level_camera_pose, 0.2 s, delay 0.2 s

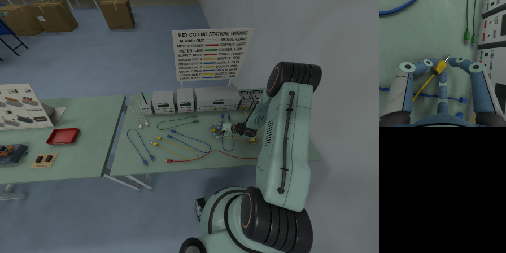R 171 747 472, -64 67 38, 16 -37 92, 28, tips 0 -21 146, 20 11 147, -19 12 147. Base. Head -11 56. Camera 767, 0 83 55, 100 0 0
R543687368436567538516463592028t500500500i500500500m500500500 B500500500 E500500

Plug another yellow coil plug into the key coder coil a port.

R543688368437567538516463591019t500504501i496497500m504497500
